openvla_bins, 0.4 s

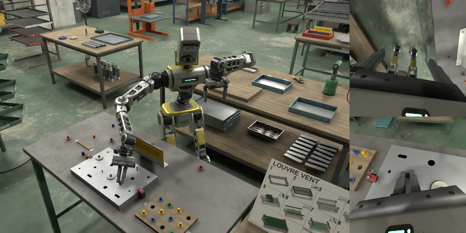R -270 318 1432, -14 94 -30, -98 -9 17, 12. L 231 -104 1665, 0 87 50, -94 17 -29, 110. Base. Camera 1051, 0 -87 -50

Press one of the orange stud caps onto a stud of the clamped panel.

128 142 136 128 128 128 0 128 128 128 128 128 128 255 128 128 128
